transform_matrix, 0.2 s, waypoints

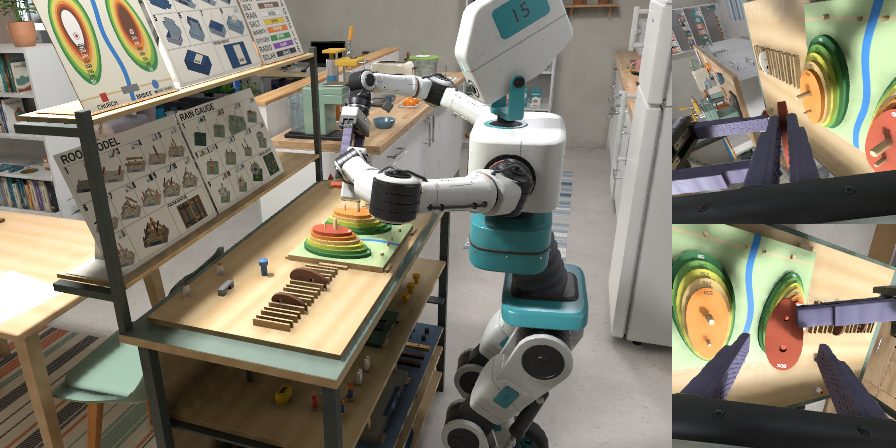R 481 -31 1085, 3 50 -87, 4 87 50, 82. L 446 10 1061, 20 -85 -48, 3 50 -87, 9. Base. Camera 8 1482 1574, 30 -88 -38, -95 -31 -4
right matrix: -0.999 0.039 0.030 0.481 0.048 0.865 0.499 -0.031 -0.006 0.500 -0.866 1.085; gripper: 0.082
left matrix: -0.979 0.026 0.204 0.446 -0.164 0.497 -0.852 0.010 -0.124 -0.867 -0.482 1.061; gripper: 0.009
base: 0.000 0.000 0.000

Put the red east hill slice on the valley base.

right matrix: -1.000 -0.011 0.028 0.484 0.005 0.869 0.494 -0.024 -0.030 0.494 -0.869 1.071
left matrix: -0.979 0.026 0.204 0.446 -0.164 0.498 -0.852 0.011 -0.124 -0.867 -0.483 1.061; gripper: 0.000
